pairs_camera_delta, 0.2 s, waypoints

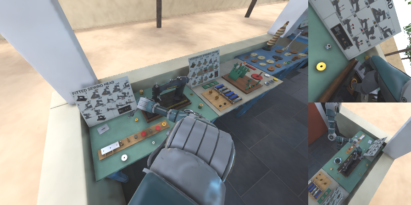R -86 38 889, 26 43 86, -61 -62 49, 26, tips 15 19 124, 16 76 126, 6 44 73, -10 41 65, -21 39 59. Base. Head -57 50. Camera 797, 0 -64 -77

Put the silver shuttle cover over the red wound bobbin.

position x=-50 y=+15 z=-13 rotation rx=-0.6 ry=-8.6 rz=-10.4 grip=-1 thumb thumb_x=+0 thumb_y=+0 thumb_z=+0 index index_x=+0 index_y=+0 index_z=+0 middle middle_x=+0 middle_y=+0 middle_z=+0 ring ring_x=+0 ring_y=+0 ring_z=+0 little little_x=+0 little_y=+0 little_z=+0 | base forward=+0 left=+0 turn_left=+0.0 | head pan=+0.4 tilt=-0.2
